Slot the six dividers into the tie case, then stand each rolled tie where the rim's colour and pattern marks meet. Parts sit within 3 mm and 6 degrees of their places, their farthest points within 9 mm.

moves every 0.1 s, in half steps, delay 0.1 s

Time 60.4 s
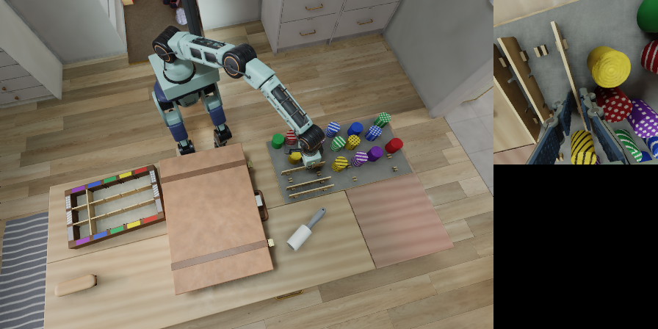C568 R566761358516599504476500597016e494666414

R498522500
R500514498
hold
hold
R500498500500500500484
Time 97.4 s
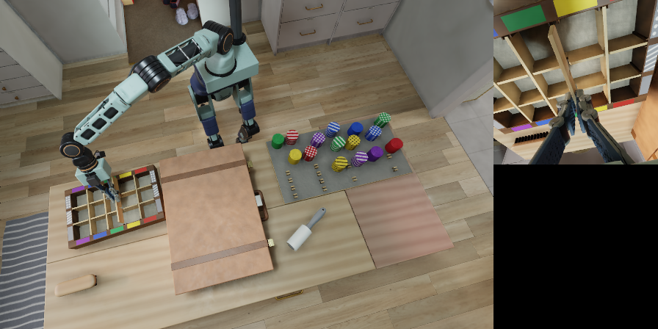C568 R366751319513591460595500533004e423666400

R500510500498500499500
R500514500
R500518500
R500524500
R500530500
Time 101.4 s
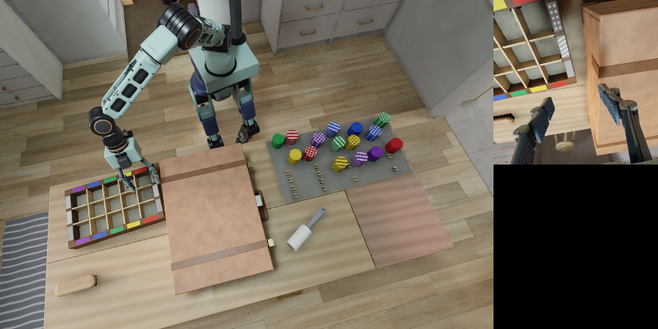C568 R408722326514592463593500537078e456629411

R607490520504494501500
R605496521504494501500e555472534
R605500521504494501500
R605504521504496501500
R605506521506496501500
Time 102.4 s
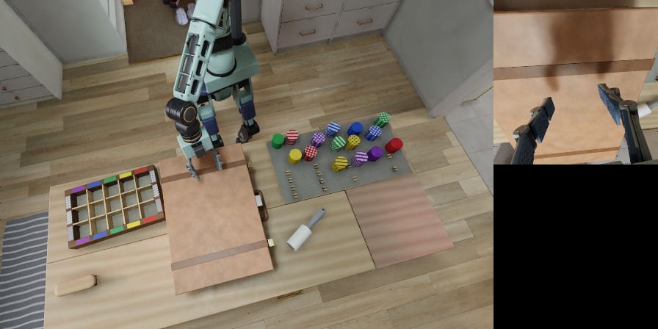C568 R467721337514595471589500546078e481614431

R605500521504494501500
R605502521504494501500
R605504521504494501500
R603506521504494501500
R605508521504494501500
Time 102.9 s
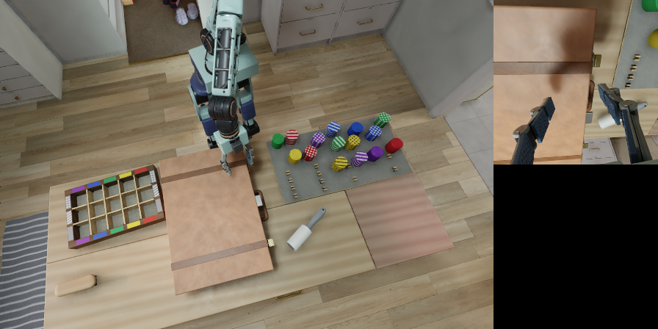C568 R496721342514596475586500550078e491614437

R605512521504494501500
R603516521502494501500
R603520521502494501500e550518503
R601522520502494501500
R603526519502494501500
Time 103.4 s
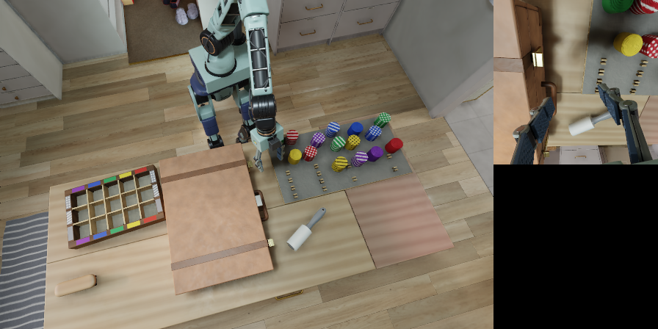C568 R525725348513597479584500555078e502617439

R601528520502496501500
R601530520502496501500
R601528520502496501500
R603528519502496500500
R601528520502496500500e553540500
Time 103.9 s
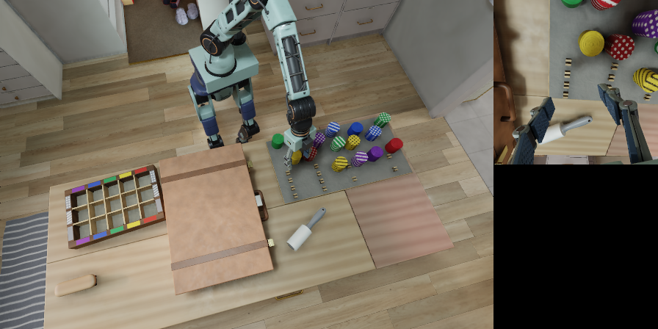C568 R554732353512598483581501558078e516625438

R603526519502496500500e556546501
R603526521502496500500
R603528519
R601528520500498500500
R601532520500496502500
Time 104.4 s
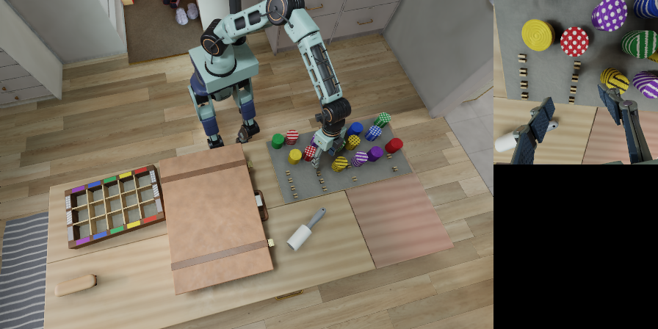C568 R582740358512598485579500561078e531638437

R594534517
R575534513502498500500
R547534510501498498500
R521524503
R506510501
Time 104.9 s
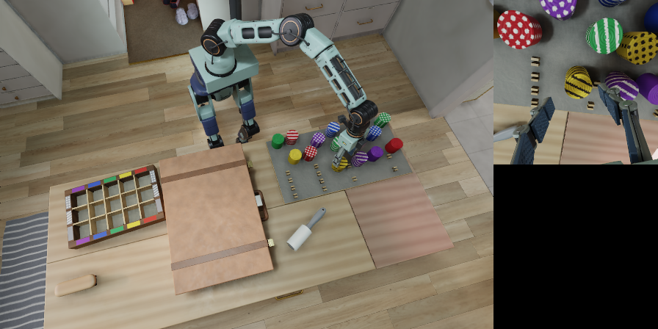C568 R604749362510599487578501562078e541654435

hold
hold
R500510500
R502522501
R500530500
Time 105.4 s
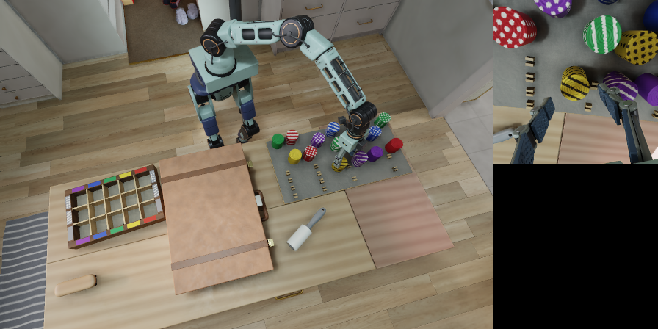C568 R605751362511598486578500563078e542655434

R500530500
R500524500
R500518500
hold
hold
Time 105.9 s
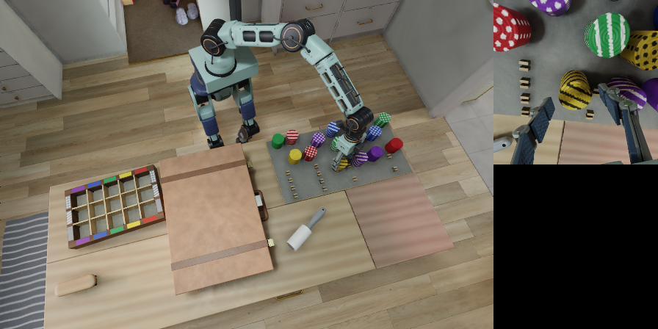C568 R605758362511598486578500563078e543658434

hold
R500500500500500502471
hold
hold
hold
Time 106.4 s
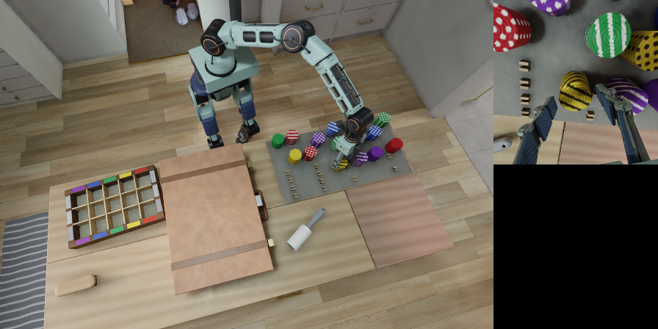C568 R605758362510599487578500563063e543659433

hold
hold
R500490500
R500470500500500500494
R500444500e494478512
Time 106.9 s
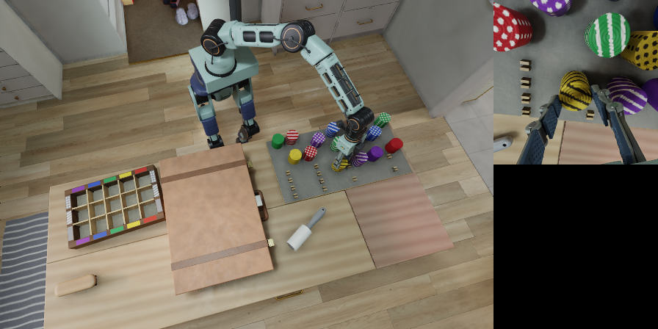C568 R605757362510599487578500563054e543658433

R500422502
R487418499
R463426490500504500500
R437438486500508500500
R416446484500508500500
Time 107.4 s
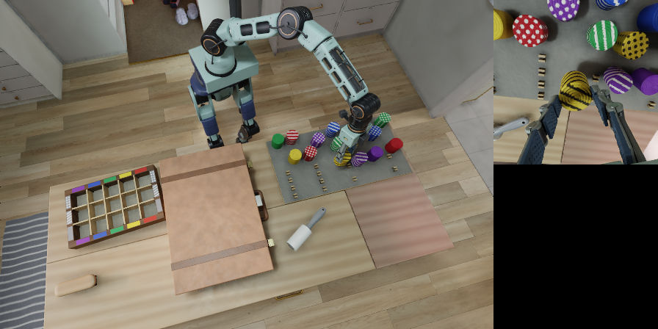C568 R599737361511598486579500561054e539648436

R406452483500508500500
R401454482502510501500
R401458482502510501500
R403462481500510502500e460458511
R401466480500512502500e461464511
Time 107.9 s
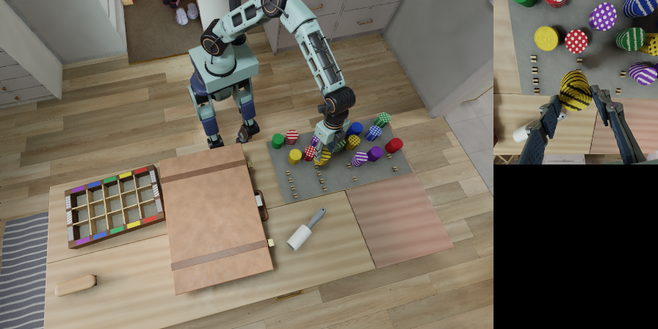C568 R573724357510598485584499554054e525631439

R399468480500512502500e459464508
R399470480500512502500e458468504
R397472481500514502500e458470504
R397476481500514502500e459476501
R397480479500514500500e461478501
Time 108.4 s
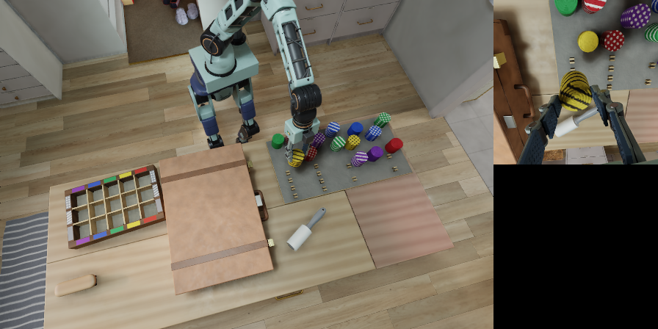C568 R545716352508598484590500543054e514621442

R397482479500516500500
R395482479500518502500
R395486481500518502500
R395488479500518502500
R397488479500518500500
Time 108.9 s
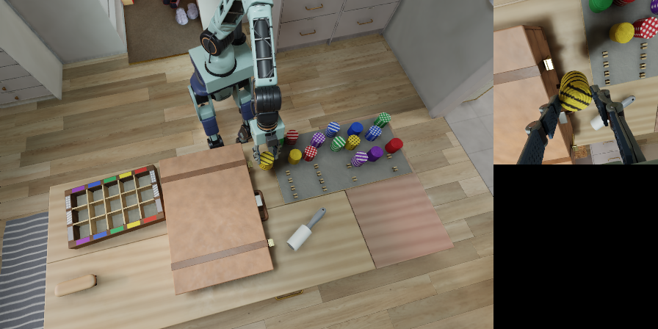C568 R515711346505598483596500528054e503616441

R395490479500518500500
R393490480500520502500
R393490480500520502500e485502481
R397490479500520500500e487506478
R394492477498520500500
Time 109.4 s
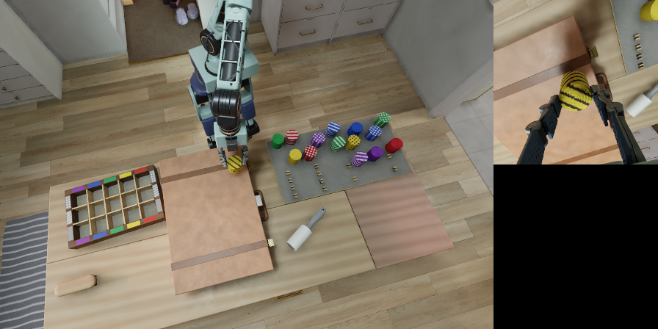C568 R486709341502599483599500511054e496615437

R395492479499518502500
R392492478500518502500
R392494478500520502500
R395494479498518500500
R395494481498516500500
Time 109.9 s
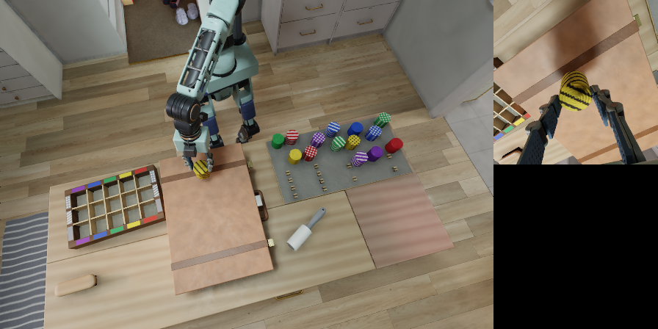C568 R456707336499599483600500492054e489618428

R393496480500518500500
R392502478500518502500e469530448
R394508477499516502500e465532448
R395512479499514502500e458532450
R395520481498514500500e450536452
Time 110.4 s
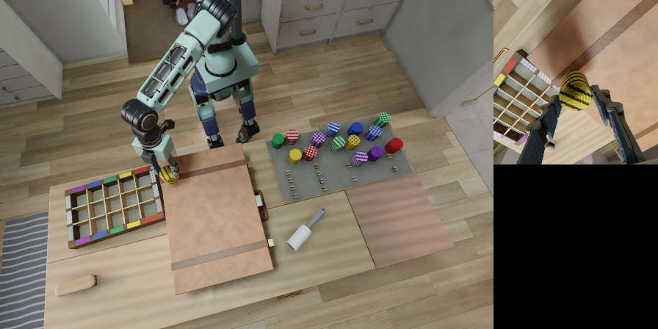C568 R427707330496599484597500477054e479624416

R399530480498512500500e446540453
R401538480498512500500e443544456
R403546481499512502500e441546458
R408552482499510502500e442552462
R414558483498510500500e440556465
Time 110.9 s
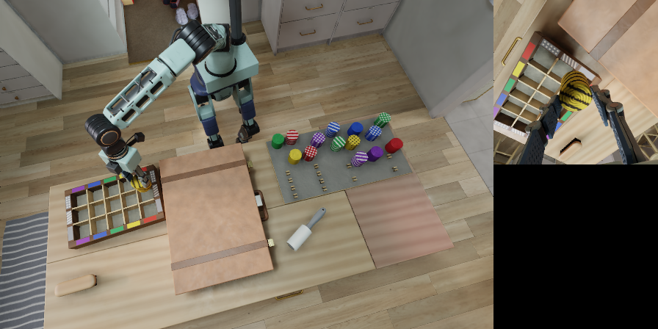C568 R399717326494599484594501466054e463637403

R416566484498510500500
R421570486499510502500
R429572486499508502500
R448564489498506500500
R468554493498504500500
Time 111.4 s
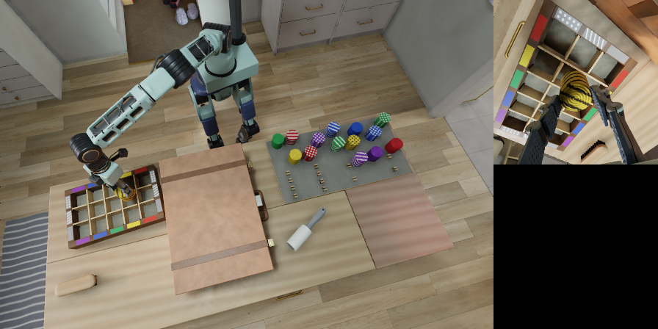C568 R378736322492599485591501458054e446654395

R485534495
R496514499500502502500
hold
R502498500500500500500
hold
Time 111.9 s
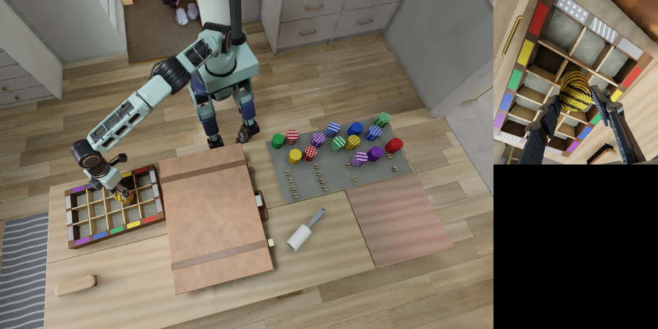C568 R375742321492598485590501456054e442660393

R500504500
R500512500
R500524500
R500534500
R502542501
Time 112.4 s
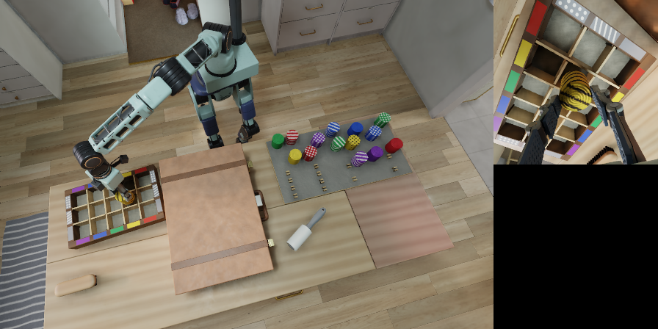C568 R375746321492598485590501456054e442661393

R500546502
R500544500
R500538500
R500528500
R500518500
